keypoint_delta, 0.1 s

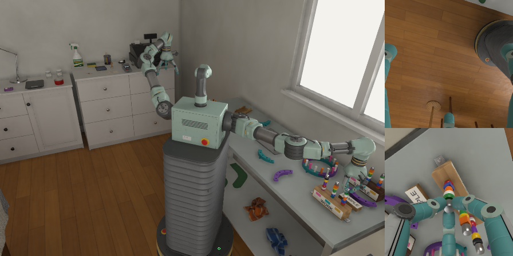R 747 882 1014, -1 100 0, -82 0 58, 10, tips 0 -13 146, 12 6 146, -12 6 146. L -173 646 1998, 0 100 0, 94 0 -34, 142, tips 0 82 147, 71 -41 147, -71 -41 147. Base. Camera 1044, 1 49 87, 100 -2 0

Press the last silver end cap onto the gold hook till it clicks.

R500506499510501492488501508t500527481i468481472m532481472 B500500500
